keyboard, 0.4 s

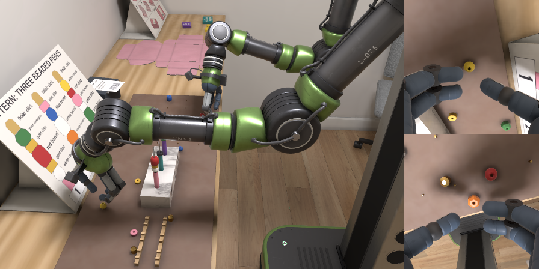R 25 611 1011, -1 100 -2, 28 2 96, 24, tips 0 -21 129, 12 20 131, -12 20 131. L -243 611 637, -2 100 1, -90 -2 44, 18, tips 0 18 129, 12 -17 130, -12 -17 130. Base. Camera 666, 0 57 82, 100 0 0

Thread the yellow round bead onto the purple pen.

R> f14 L> a1 f13 x1
